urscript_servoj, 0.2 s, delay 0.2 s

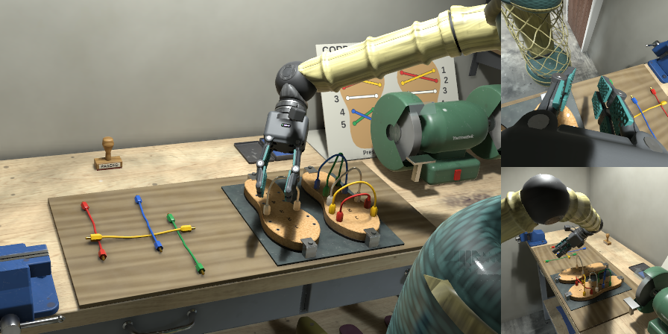R joints 128 40 34 95 -9 -77 64, 679 -194 1004, -49 58 -65, 77 64 -1, 42. Torso joints 588. Camera -191 627 1652, 67 -58 -46, -62 -78 8
servoj([2.2311, 0.6937, 0.5949, 1.6563, -0.1658, -1.3440, 1.1218])
rq_move(160)
set_torso([0.588])

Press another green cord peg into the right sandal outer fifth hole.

servoj([2.0186, 0.4719, 0.7390, 1.4446, -0.1018, -1.5788, 0.9671])
